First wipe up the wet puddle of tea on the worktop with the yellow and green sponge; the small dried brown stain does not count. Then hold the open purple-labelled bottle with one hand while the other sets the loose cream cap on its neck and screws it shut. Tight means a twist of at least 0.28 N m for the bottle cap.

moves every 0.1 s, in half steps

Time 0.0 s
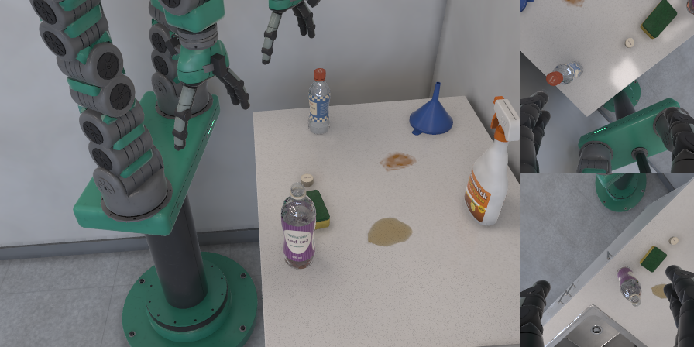C541 R470627429500600500565500576126t500425646i512574647m488574647e420562467 L506636512500600500435500424126t500575645i512426647m488426647e460569555

hold
R509514505500504500500t500505500i500495500m500495500 L504502502498500499500
R523534512500510500500 L509508505495502497500
R539558520500516500500 L514512507493504496500
R551574528500520500500t500504500i500497500m500497500 L518516514491506495500
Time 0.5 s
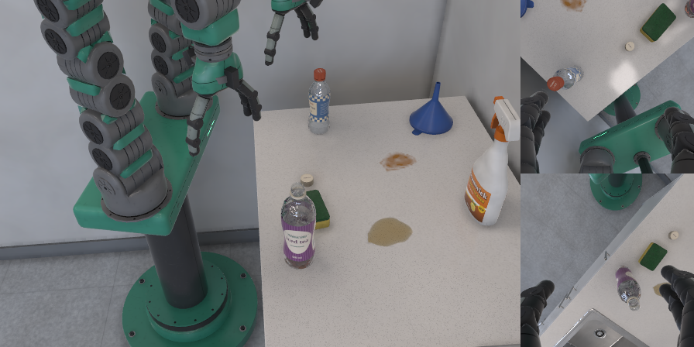C541 R476636432500600500572500570121t500430646i512568647m488568647e423564468 L508638513502600496433498426126t500575645i512426647m488426647e461569557

R556586531500522500500t500504501i500497501m500497501 L523522516488506492500
R559588530499524497500t500516504i500488503m500488503 L528524516487506491500
R558588532501524498500t500501500i500499500m500499500 L527526518486506493500
R560586533499524497500t500510501i500492501m500492501 L528528519484508492500
R560588533499526497500t500493497i500505498m500505498 L530524520483508489500
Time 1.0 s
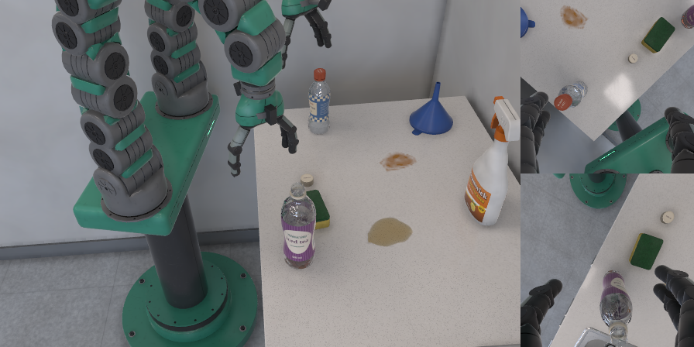C541 R491660441499600500585501553104t500440648i512561648m488561648e439571472 L515645517508598483428494431126t500575645i512426647m488426647e462570568

R560588533499526497500t500503500i500497500m500497500e567536523 L529526522485508490500
R561586531499524497500t500492498i500505498m500505498e570538522 L527522518487506491500
R560588533499524497500t500495499 L522522514488506492500
R560588533501524498500 L517516511489504495500
R561586531499524497500 L516510508491502495500
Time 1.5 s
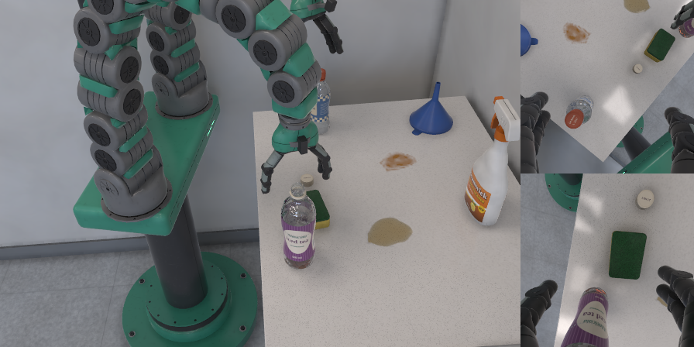C541 R507683449499600500595501532115t500433646i512565647m488565647e458582477 L522651521513595472424491435126t500575645i512426647m488426647e464572579

R552578529499522497500i500501500m500501500 L510508507
R542562524499516497500 L503504504498502499500
R524536515499510497500
R511514505
R504504502
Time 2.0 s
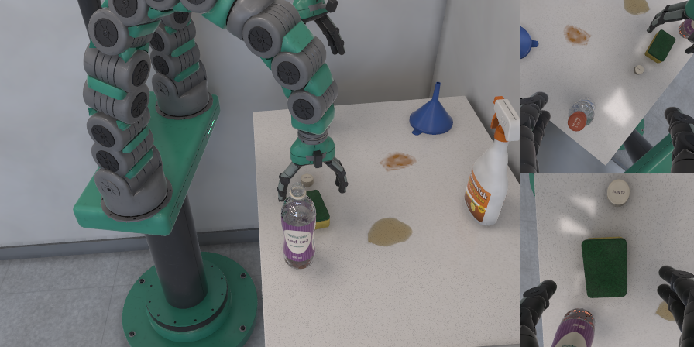C541 R515694453500600500598501522117t500432646i512566647m488566647e469589479 L523651521514594470424491436126t500575645i512426647m488426647e465573581

R500500500501500498500
R500500500t500501500i500499500m500499500
R500510500t500507500i500494500m500494500
R499526502t500512500i500488500m500488500
R497540501t500511500i500488500m500488500
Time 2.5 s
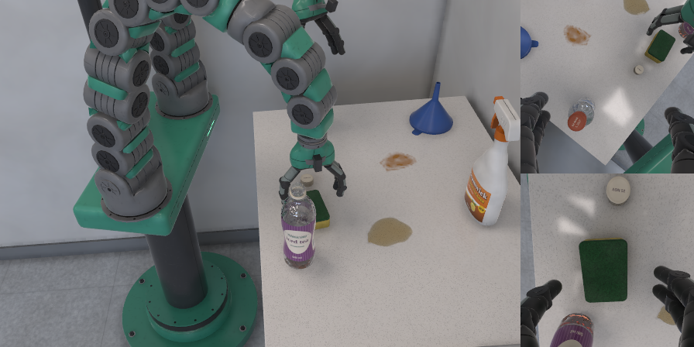C541 R515698454500600500598500522100t500441646i512558647m488558647e470590479 L523651521514594470424491436126t500575645i512426647m488426647e465573581

R496550500t500508500i500488500m500488500
R498548499t500505500i500488500m500488500
R498542499t500504500i500488500m500488500
R497526501t500506500i500488500m500488500
R497510501t500508500i500488500m500488500
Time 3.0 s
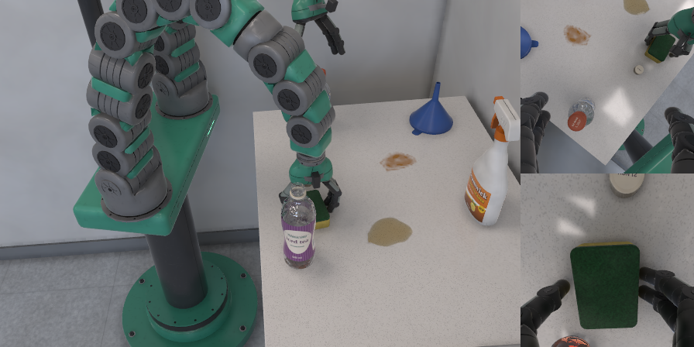C541 R514708454500600500598500522074t500450646i512541647m488541647e474595476 L523651521514594470424491436126t500575645i512426647m488426647e465573581

Rt500509500i500488500m500488500
Rt500509500i500488500m500488500
Rt500509500i500488500m500488500
Rt500511500i500495500m500495500
Rt500499500i500494500m500494500
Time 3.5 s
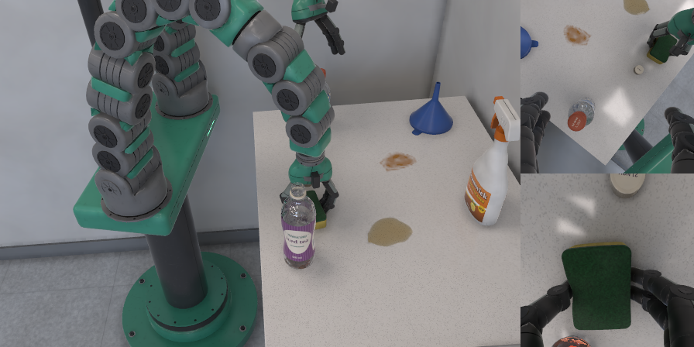C541 R514708454500600500598500522053t500459646i512529647m488529647e474595477 L523651521514594470424491436126t500575645i512426647m488426647e465573581

Rt500500499i500497499m500497499
Rt500504499i500495499m500495499
R505486496t500510499i500493498m500493498
R512466490t500513499i500492498m500492498
R533466474
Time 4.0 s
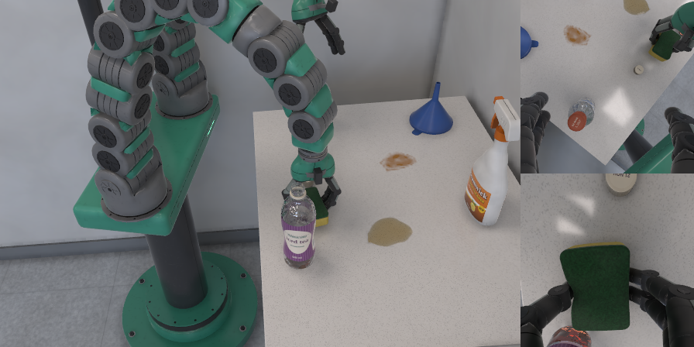C541 R516704452500600500598500522048t500461645i512526646m488526646e473594476 L522651521514594470424491436126t500575645i512426647m488426647e465573581

R559484454i500493499m500493499
R577496441t500509499i500493499m500493499
R582504436i500493499m500493499
R580508440t500509499i500493499m500493499
R577516445i500493499m500493499
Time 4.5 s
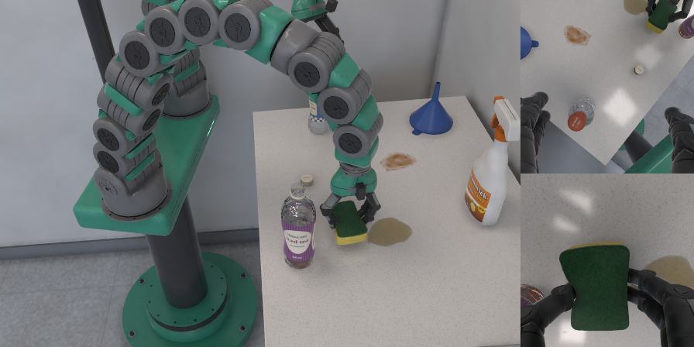C541 R536703437499600500598501522042t500464645i512523646m488523646e487600463 L523651521514594470424491436126t500575645i512426647m488426647e464573581

R561526464t500509498i500493498m500493498
R541538485i500493498m500493498
R522528496t500509498i500493498m500493498
R507514499
Rt500508499
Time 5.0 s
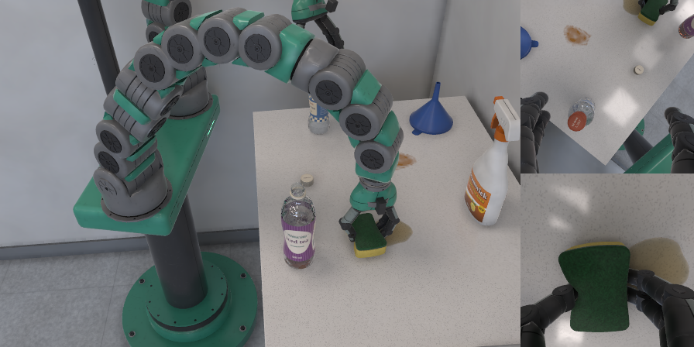C541 R544709433500600500598500522039t500466645i512522646m488521646e495607458 L523651521514594470424491436126t500575645i512426647m488426647e465573581

Ri500493499
Rm500493499
R514502503
R530502507t500508499
R542502510t500509499i500493498m500493498
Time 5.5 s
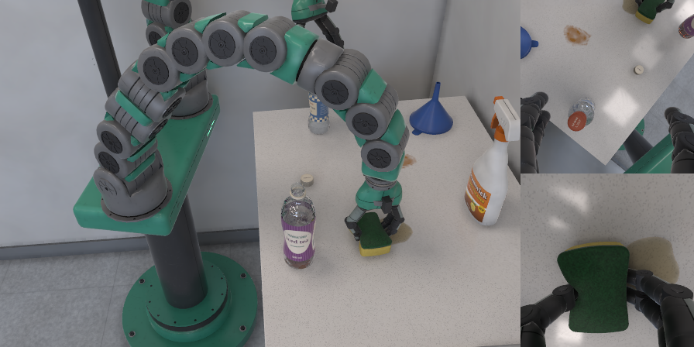C541 R548709434499600500598500522037t500466645i512520646m488520646e497608458 L523651521514594470424491436126t500575645i512426647m488426647e465573581

R551500510
R555498510
R553502511
R553502511t500509498i500493498
R551500510
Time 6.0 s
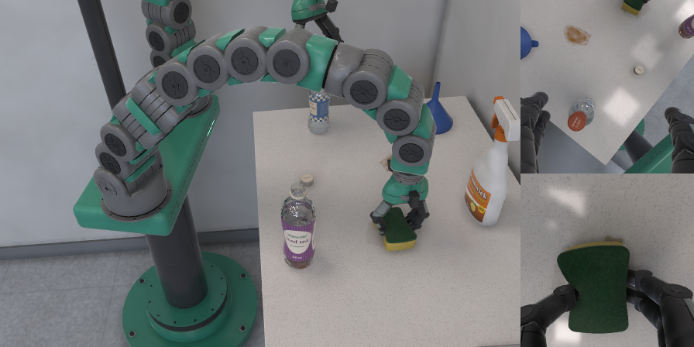C541 R562709437499600500598501521036t500466645i512520646m488519646e506614457 L523651521514594470424491436126t500575645i512426647m488426647e465573581

R544500516
R531502523
R505500521
R477498515
R453498505
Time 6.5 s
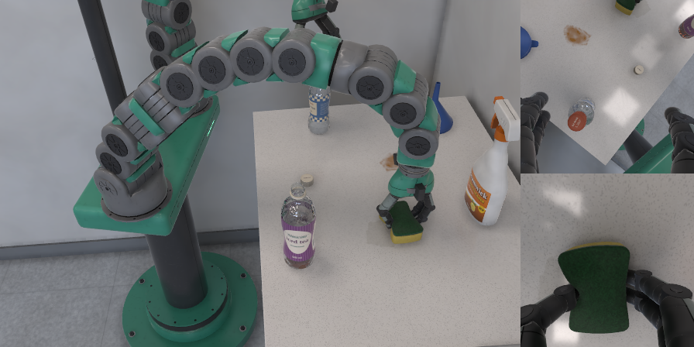C541 R563709442500600500598500522035t500467645i512519646m488519646e509615460 L523651521514594470424491436126t500575645i512426647m488426647e465573581

R440500494
R439498487m500493499
R438500486e461478509
R437498488
R436492485m500493498
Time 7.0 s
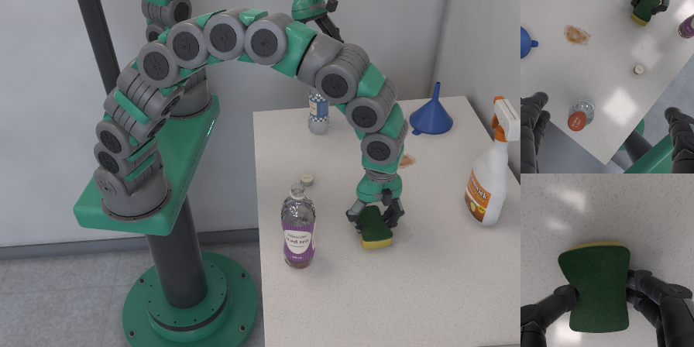C541 R547708439501600500598499522035t500467645i512519646m488519647e498608462 L523651522514594470424491436126t500575645i512426647m488426647e465573581

R430482496t500509499
R426464509
R422464530
R421480549
R420494560i500493498m500493498
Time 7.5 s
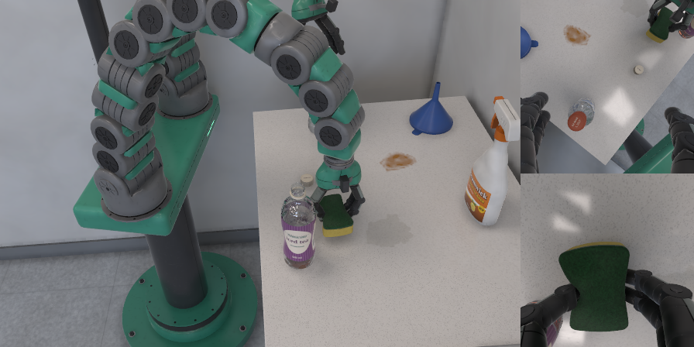C541 R526703445502600500598499522035t500468645i512519646m488519647e482597470 L523651521514594470424491436126t500575645i512426647m488426647e465573581

R422502561
R443516545
R468532527
R487528512
R496514503
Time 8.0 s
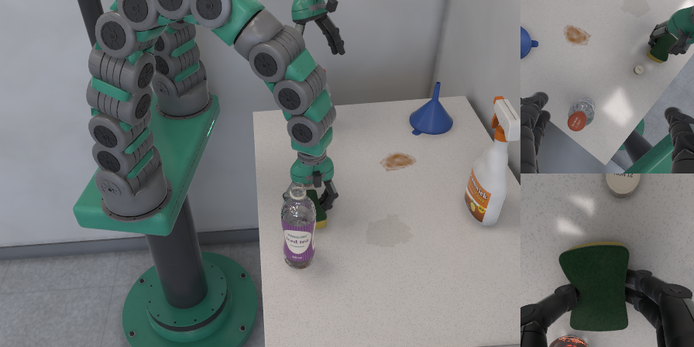C541 R515708454500600500598500522034t500468645i512519646m488519647e474596477 L523651521514594470424491436126t500575645i512426647m488426647e465573581

hold
hold
R500500500
Rt500505499i500498500m500498499
Rt500496500i500512501m500512500
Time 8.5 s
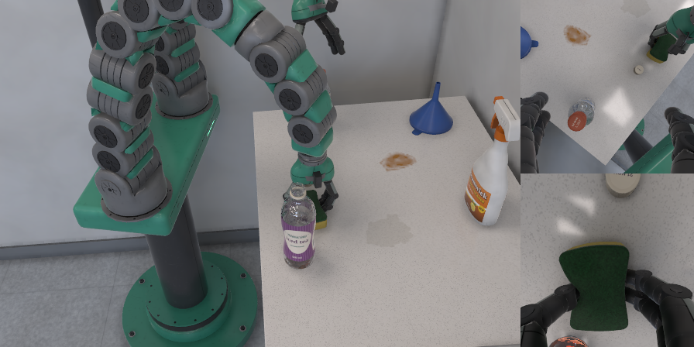C541 R515708454500600500598500522037t500467645i512521647m488520647e474596477 L523651521514594470424491436126t500575645i512426647m488426647e465573581

Rt500487500i500524500m500525500
Rt500486500i500525499m500525499
Rt500488500i500521499m500521499
Rt500494500i500510499m500510499
Rt500499500i500503500m500502500
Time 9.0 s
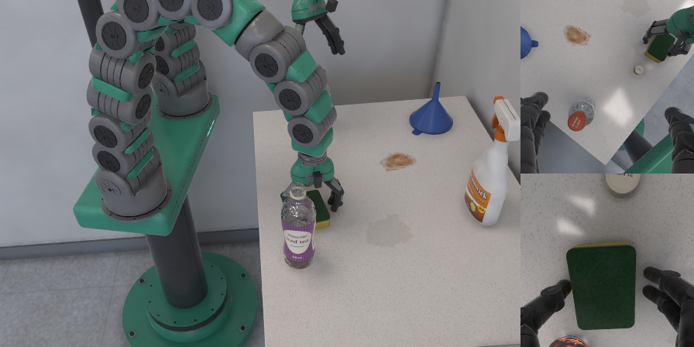C541 R515708454500600500598500522081t500451646i512549646m488549646e474596477 L523651521514594470424491436126t500575645i512426647m488426647e465573581

Ri500499500
R500482500i500498500
R500458500
R499446511500492500500
R499448524500480500500
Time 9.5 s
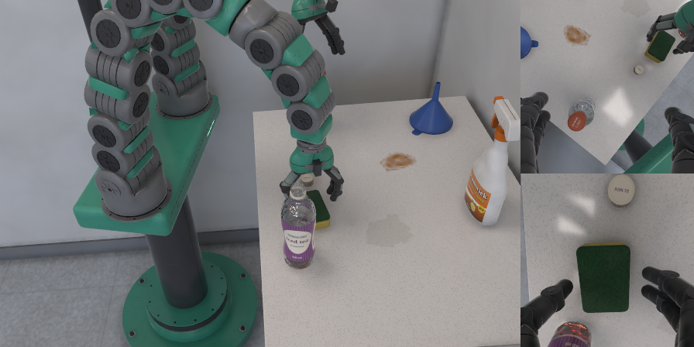C541 R515701455500600500597500524078t500452646i512547646m488547647e471592479 L523651521514594470424491436126t500575645i512426647m488426647e465573581

R500464531500470500500
R500484536501464503500
R498496539501462503500
R500500540500462500500e494498521
R498500539500464500500
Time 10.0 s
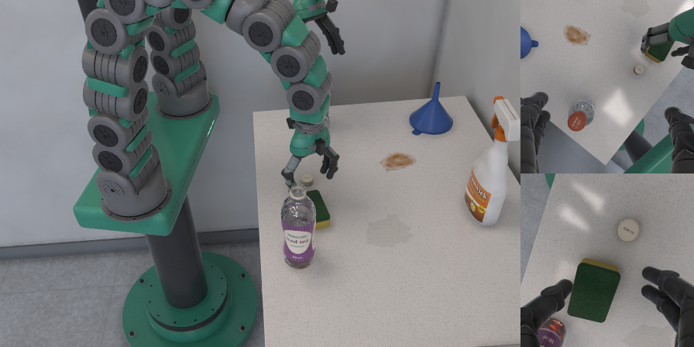C541 R515696465500600500583500556078t500452646i512547646m488547647e467589484 L523651521514595470424491436126t500575645i512426647m488426647e465573581

R498500539500464500500
R498498539502464501500
R497498541502464501500
R498500539500464500500
R499500538500464500500
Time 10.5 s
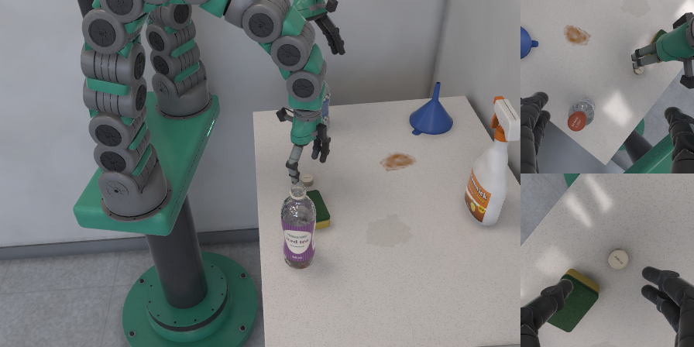C541 R514696476500600499560500580078t500452646i512547646m488547647e465588488 L523651521514595470424491436126t500575645i512426647m488426647e465573581

R499500533500468500500
R498500526502476501500
R499500515502486501500
hold
R499500502500498500500
